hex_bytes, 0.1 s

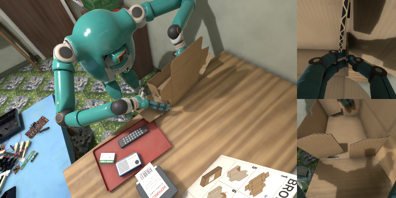R -60 650 464, 64 54 54, 67 -7 -74, 126, tips 0 -102 125, 12 101 129, -12 102 129. L 151 637 627, 36 85 -39, 73 0 68, 0, tips 0 9 145, 12 -6 146, -12 -4 146. Base. Camera 1523, -13 81 57, 99 16 0

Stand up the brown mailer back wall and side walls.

81E7F08858098547FA000800800800800800800800800800800800800800800800FFA800800800800800800800800800800800800
